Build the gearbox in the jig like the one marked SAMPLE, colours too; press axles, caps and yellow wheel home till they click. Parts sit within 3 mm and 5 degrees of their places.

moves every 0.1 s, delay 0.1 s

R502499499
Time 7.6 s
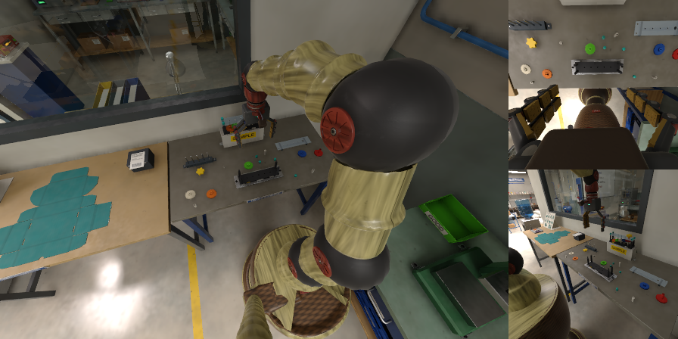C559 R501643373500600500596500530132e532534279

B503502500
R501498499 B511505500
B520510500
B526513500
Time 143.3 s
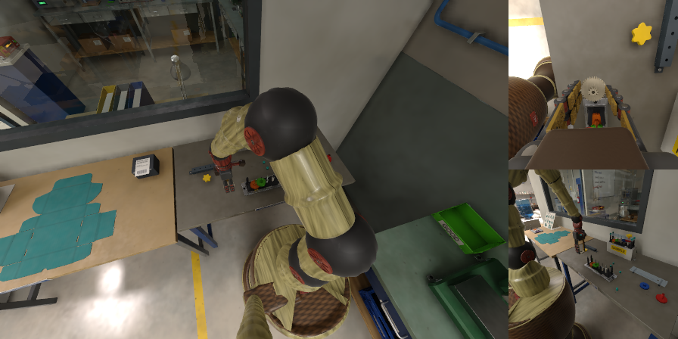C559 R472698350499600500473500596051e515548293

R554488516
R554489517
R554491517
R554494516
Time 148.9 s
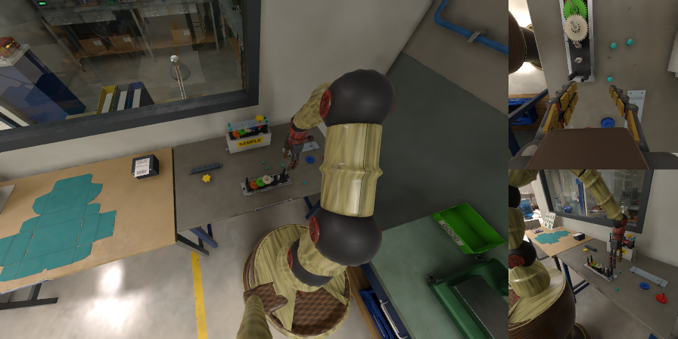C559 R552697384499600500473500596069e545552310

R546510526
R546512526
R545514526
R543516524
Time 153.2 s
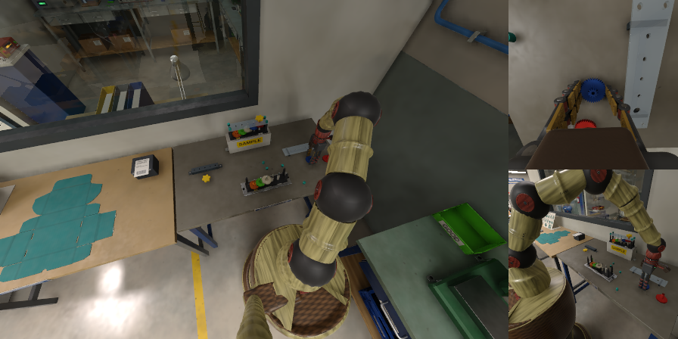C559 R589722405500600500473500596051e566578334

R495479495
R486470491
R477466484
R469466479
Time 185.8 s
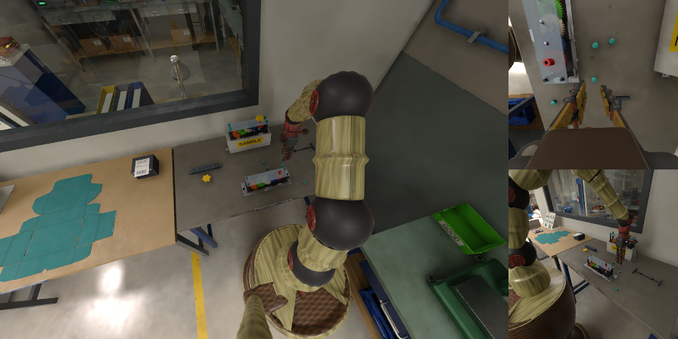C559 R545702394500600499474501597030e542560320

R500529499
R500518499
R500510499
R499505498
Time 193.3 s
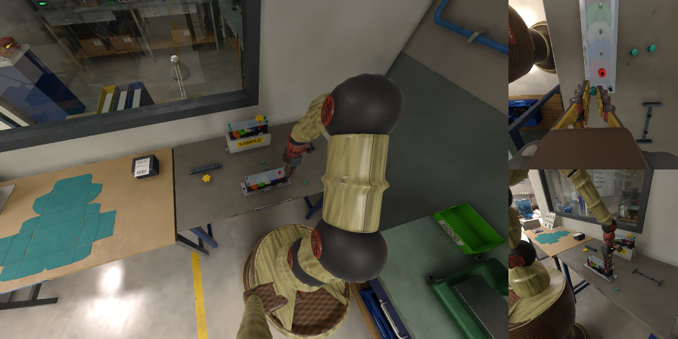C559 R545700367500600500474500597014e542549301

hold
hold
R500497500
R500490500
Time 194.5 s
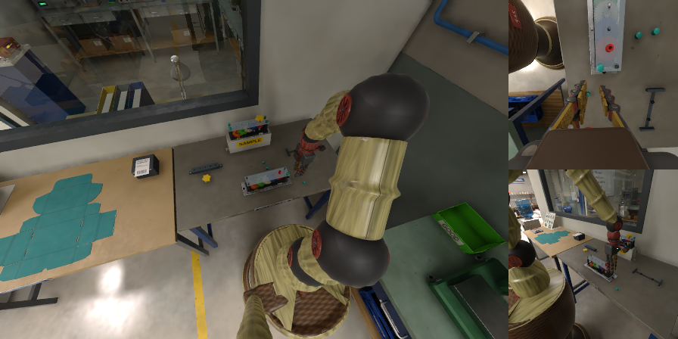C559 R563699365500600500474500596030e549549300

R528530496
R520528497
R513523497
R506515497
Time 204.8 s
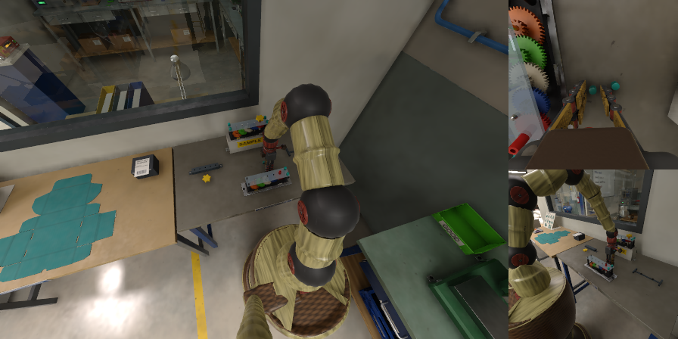C559 R521722389500600500474500596030e530568326

R500498499500500500470
hold
hold
hold
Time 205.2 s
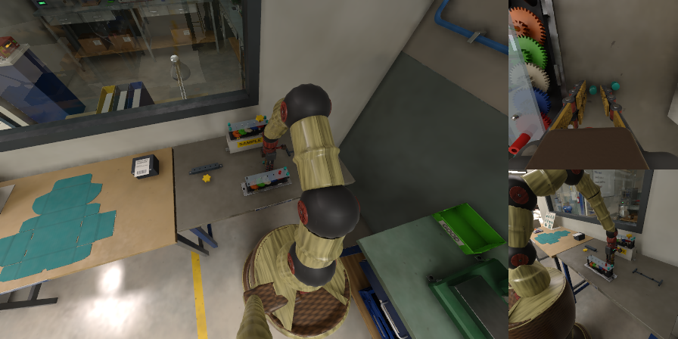C559 R520722389500600500474500596030e530568326

hold
hold
hold
hold
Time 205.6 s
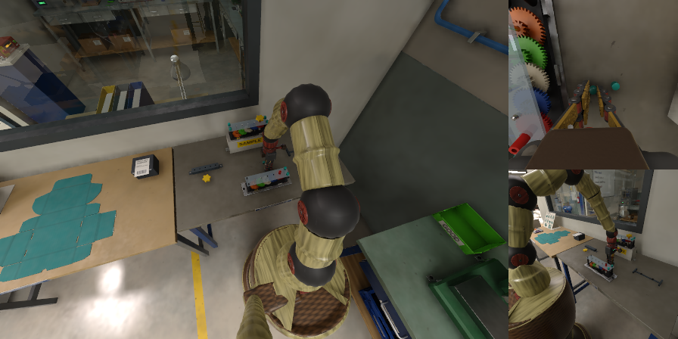C559 R520722389500600500474500596014e530568326

hold
hold
hold
hold
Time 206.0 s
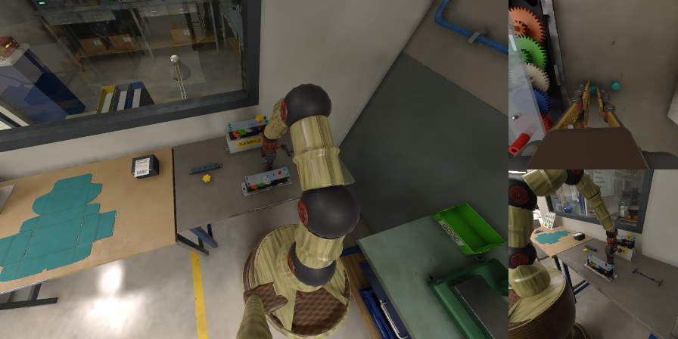C559 R520722389500600500474500596013e530568326

R500490499
R499479497
R496467492
R492461486
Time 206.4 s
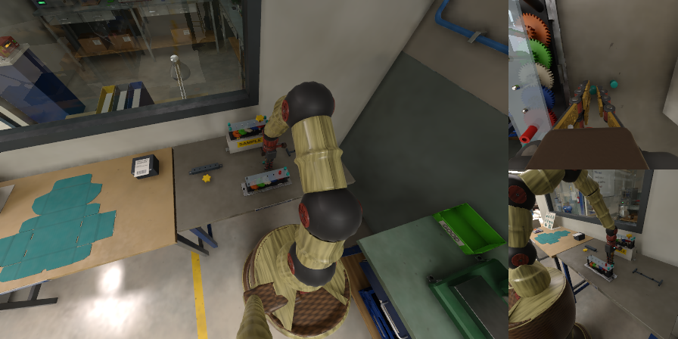C559 R520714387500600500474500596013e530563321

R486459480
R481463473
R477469467
R475474464
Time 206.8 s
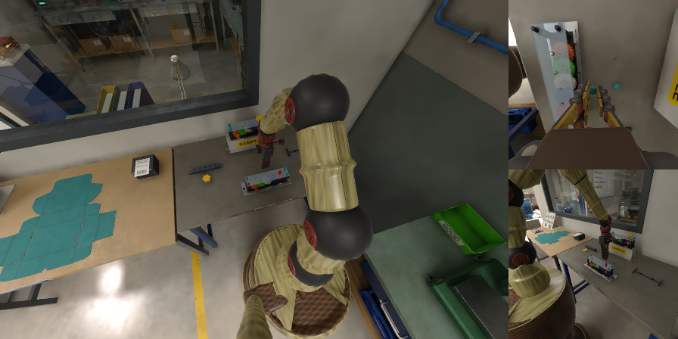C559 R510697376500600501474499596013e528552307

R473479462
R473484461
R473490461
R475496463
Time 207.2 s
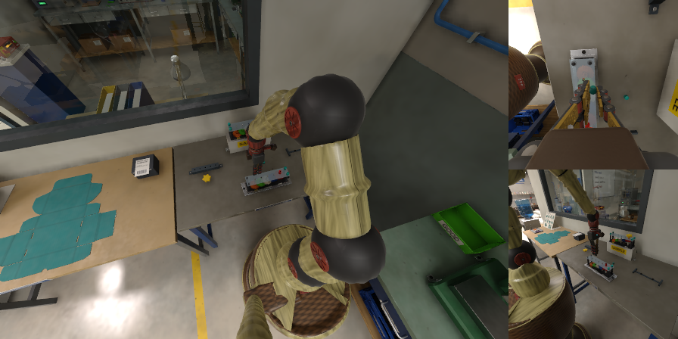C559 R499692362501600501474499596013e525546294

R480503470
R486508478
R493509488
R498507496
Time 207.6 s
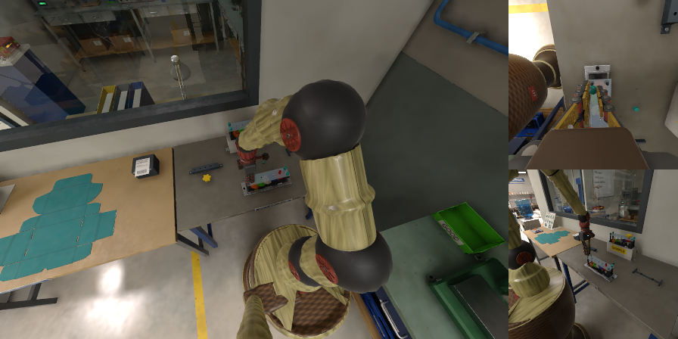C559 R493695352500600500474500596013e523545291

R500504499
hold
hold
hold
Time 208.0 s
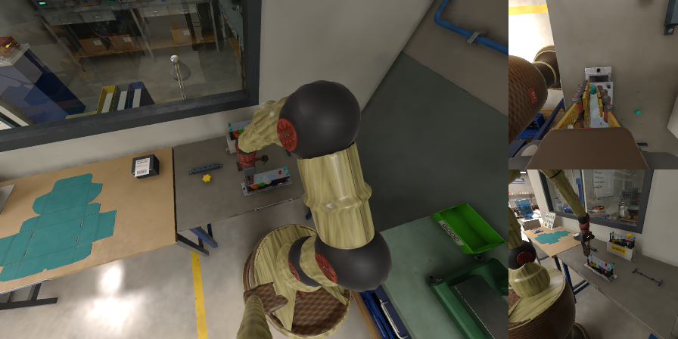C559 R492696352500600500474500596013e522546291

hold
hold
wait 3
R502499499
R502502499
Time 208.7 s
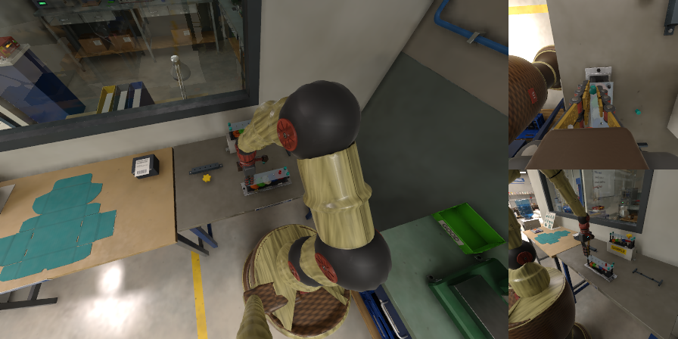C559 R492696352500600500474500596013e522546291

R502504499
R501504499
R501504499
R501504499
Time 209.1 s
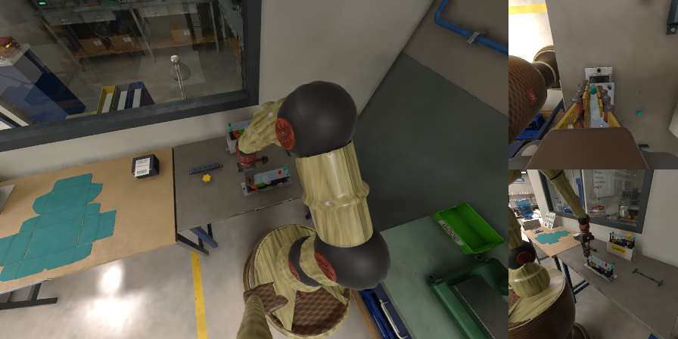C559 R492698352500600500474500596013e522547293

R501504499
R501503499
R501503499
hold
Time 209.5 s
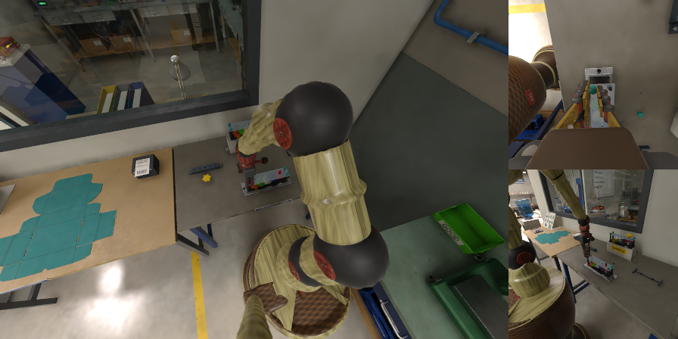C559 R492700352500600500474500596013e521548294

hold
R501503499
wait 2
R501501499
R501499499500500500511
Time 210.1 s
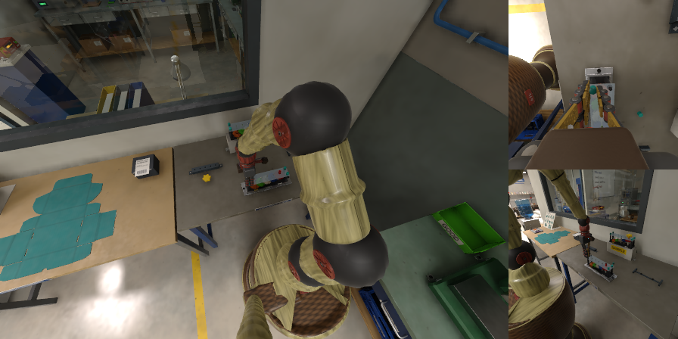C559 R492700352500600500474500596013e521548294

hold
hold
hold
hold
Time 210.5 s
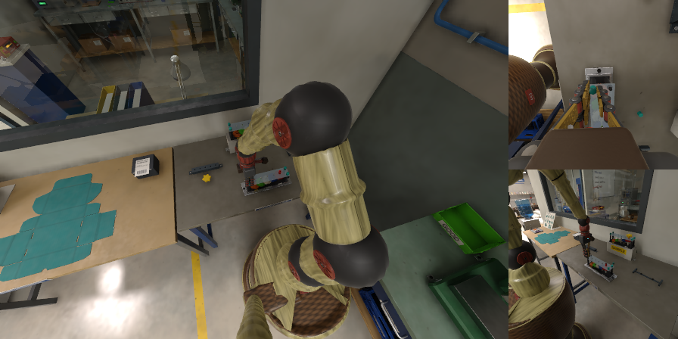C559 R492700352501600500474500596021e521548294

hold
R502496499
R502487500
R503478503500500500505
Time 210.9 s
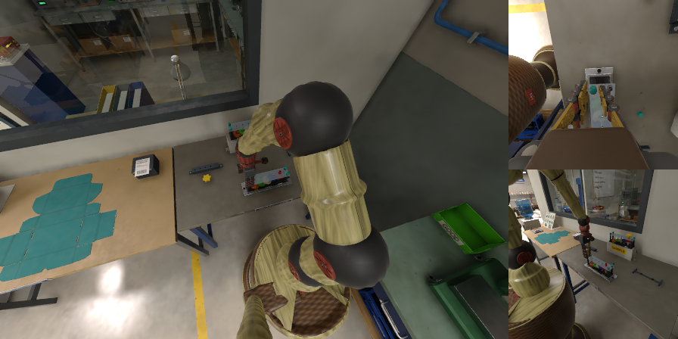C559 R493697352500600500474500596024e522547292

R507473511
R511475521
R517485535
R521498543
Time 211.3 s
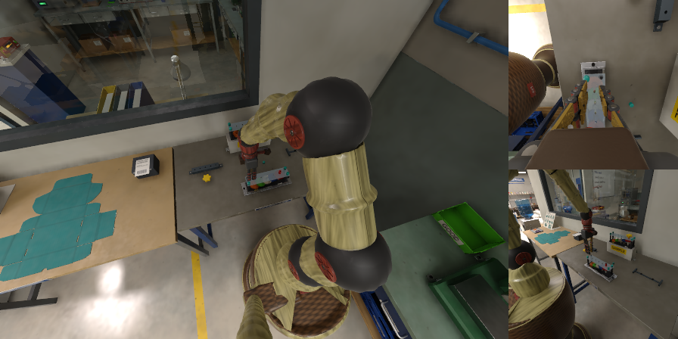C559 R498689364500600500474500596028e525545293

R523509547
R522516547
R522522544501500500500
R521525542
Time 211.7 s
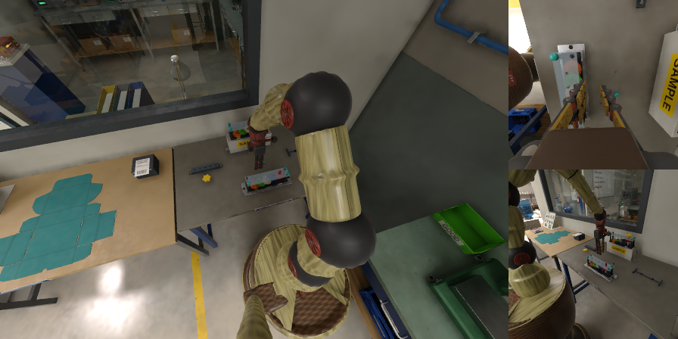C559 R506696381500600499473501596029e526552309

R520528540
R519529537
R515528529
R511525521
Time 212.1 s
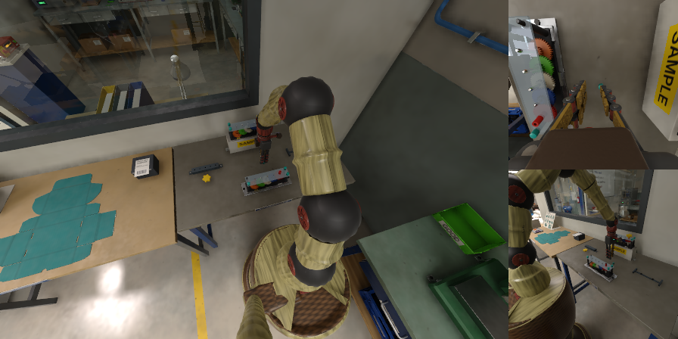C559 R514708396500600499473501596029e527564324

R506518511
R502511503
R500505499
hold
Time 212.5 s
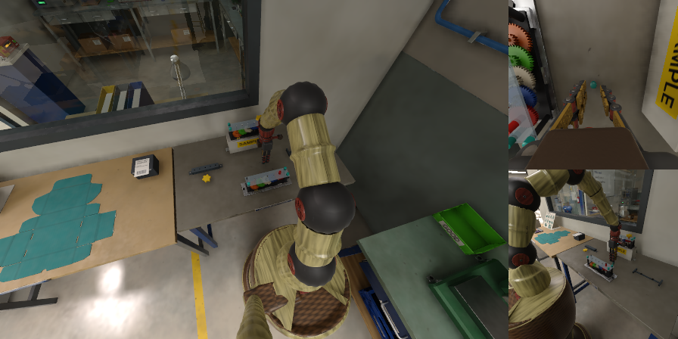C559 R516714400500600500473500596029e528568328

hold
hold
R501505499
R501511499
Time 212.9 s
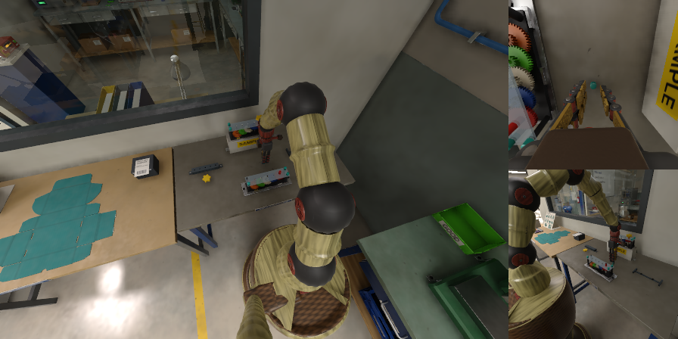C559 R516716400500600500474500596029e527569329

R501514499
R500513500
R500510500
R500505499
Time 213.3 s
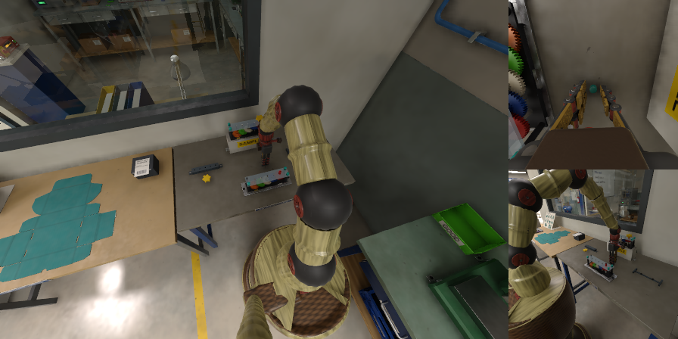C559 R515722400500600500474500596029e527572331

hold
hold
hold
R501499500500500500470
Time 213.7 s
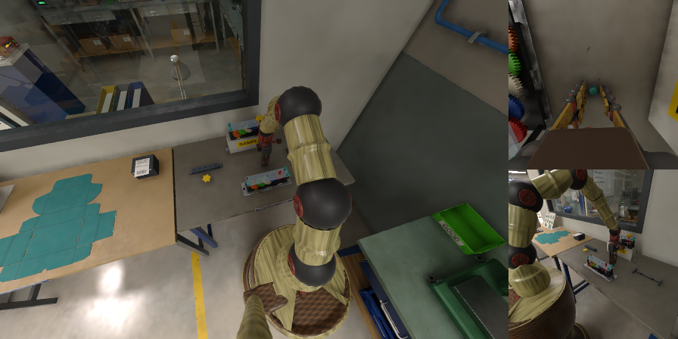C559 R515722400500600500474500596029e527572332

hold
hold
hold
hold
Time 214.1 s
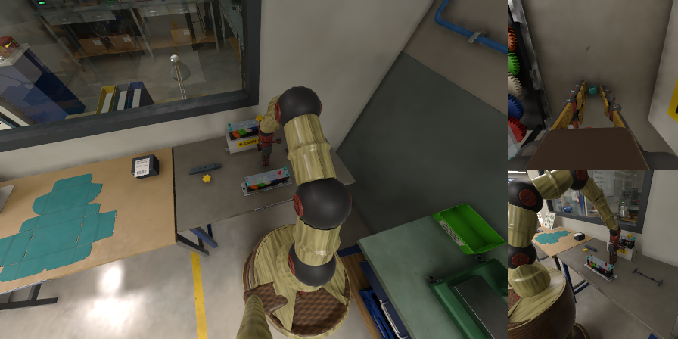C559 R516722400500600500474500596024e527573332

hold
hold
hold
hold
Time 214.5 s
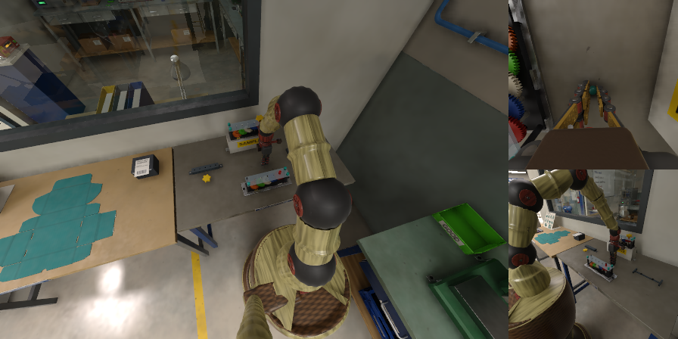C559 R516722400500600500474500596014e527573332

hold
hold
hold
R498489496
R495479491
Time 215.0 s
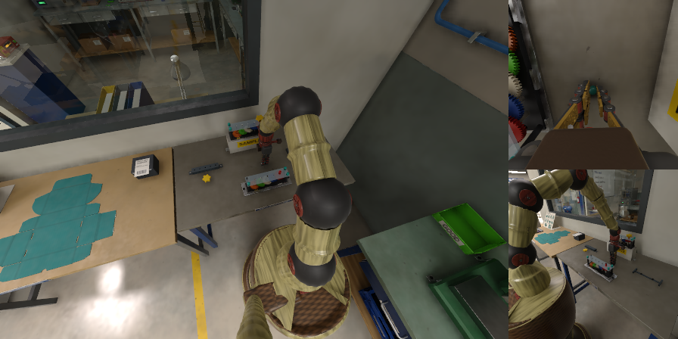C559 R515721399500600500474500596013e527572331

R489469481
R483467469
R478466463
R476469461
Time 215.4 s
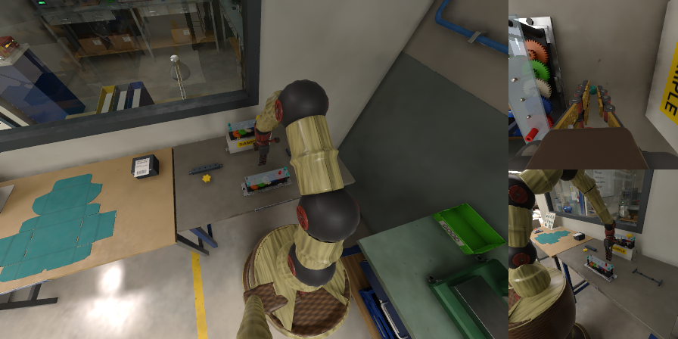C559 R508708388500600501474499596013e525560318

R475471460
R475474459
R476477459
R478481461
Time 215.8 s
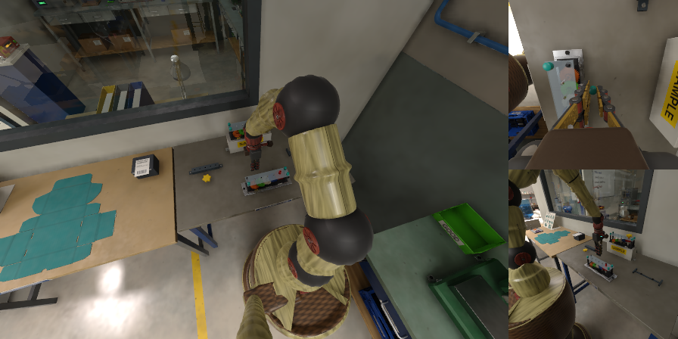C559 R497697372501600501474499596013e522551303

R482489468
R486497476
R492504486
R498507494
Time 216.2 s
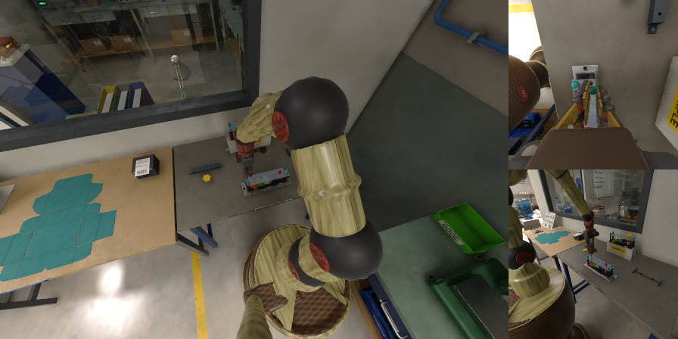C559 R490695362501600500473500596013e521548297

R501505498
hold
hold
hold
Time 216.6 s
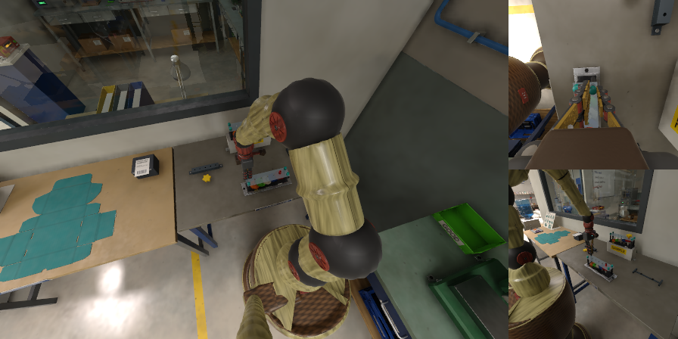C559 R490696361500600500474500596013e520548297

hold
hold
hold
hold
hold
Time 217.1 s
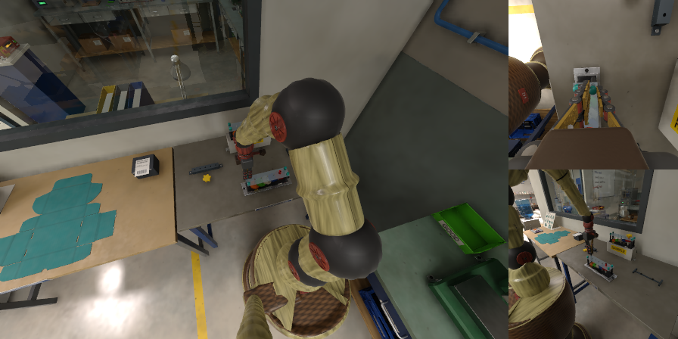C559 R490696361500600500474500596013e520548297

hold
R501501500
R501503500
R501504499
R501504499
R501504499
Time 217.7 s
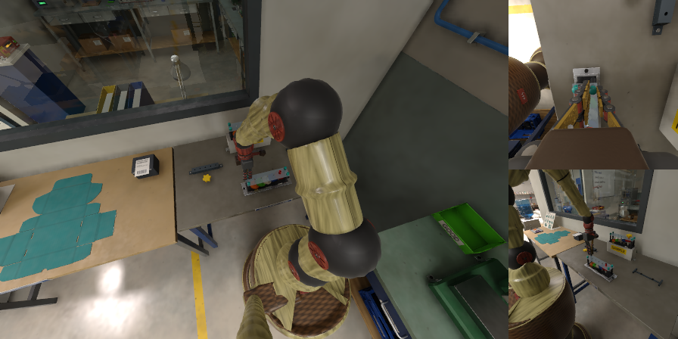C559 R490698361500600500474500596013e520550299

R501504500
R501504499
R502504499
R502505499
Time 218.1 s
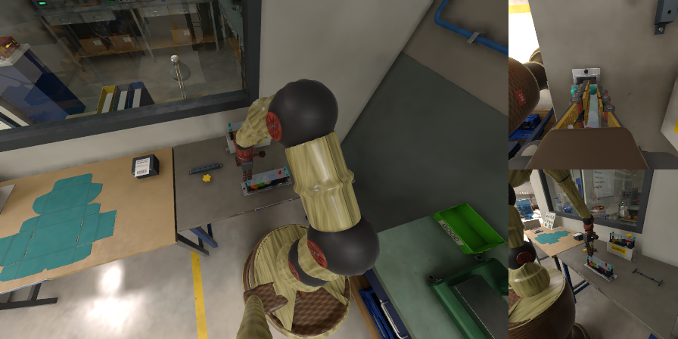C559 R490700361500600500474500596013e519550300

hold
R501504499
hold
hold
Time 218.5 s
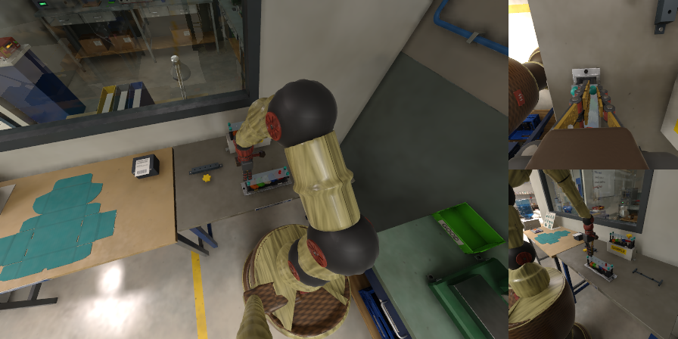C559 R490700362500600500474500596013e518551301

R501502499
R501501499500500500511
R501500499
hold
hold
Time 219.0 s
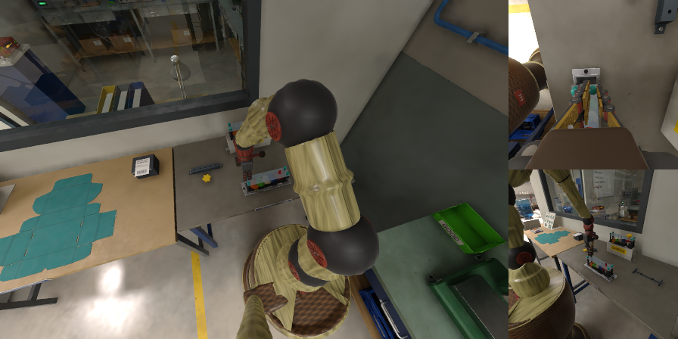C559 R490700361500600500474500596013e519550300

hold
hold
R502499498
hold
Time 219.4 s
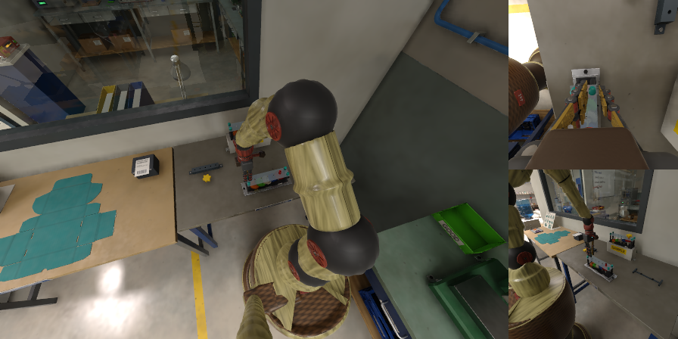C559 R490701361500600500474500596024e519550300

R502498498
R502490499
R500481500
R494477501
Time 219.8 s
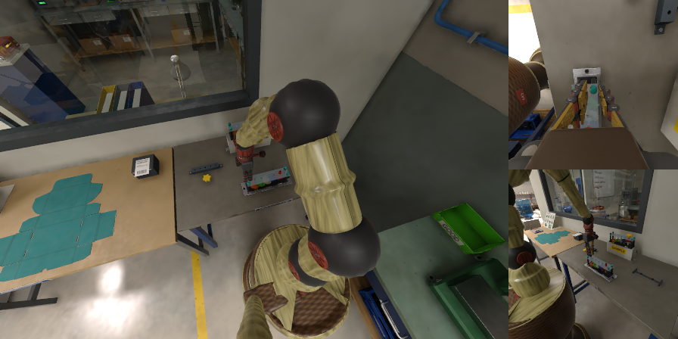C559 R490697361500600500474500596025e520549297

R485480502500500500537
R471488505500499500500
R459496507500498500500
R453503508500497500500
